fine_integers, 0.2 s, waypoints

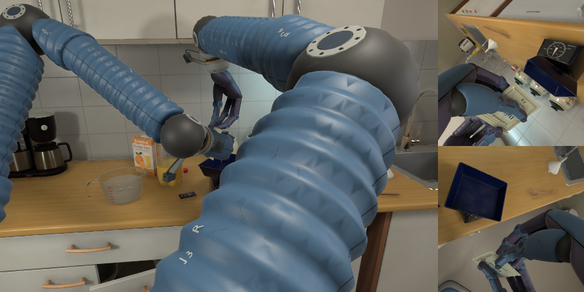R 613 335 1235, -37 0 -93, 93 -2 -37, 0, tips 15 33 144, 22 46 142, 6 47 143, -11 45 138. L 587 330 1182, 34 92 -18, -85 39 35, 3, tips 15 -34 144, 22 -52 141, 6 -52 142, -10 -54 137. Camera 214 -285 1412, 53 79 -31, 83 -56 -2
61324,33504,123544,-20328,-19968,3822,0,1457,3336,14413,2243,4594,14243,600,4710,14257,-1095,4545,13820,58702,32989,118219,-7825,17316,11211,300,1512,-3394,14420,2226,-5189,14136,584,-5198,14153,-1034,-5373,13685

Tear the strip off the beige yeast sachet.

61503,33534,124119,-20341,-19948,3831,0,1628,5202,14210,2023,3695,13760,536,4030,13913,-1044,4227,13617,58669,33014,118151,-7842,17311,11227,0,1645,-5041,14222,2123,-4359,13768,571,-4819,14004,-1022,-5343,13687
